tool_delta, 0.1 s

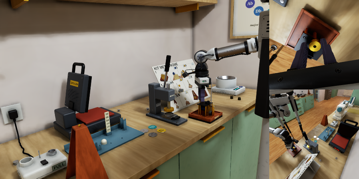R 334 343 1075, 0 100 0, 6 0 100, 29. Camera 446, -2 24 97, 100 7 0

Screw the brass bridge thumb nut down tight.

R500500500500500474471
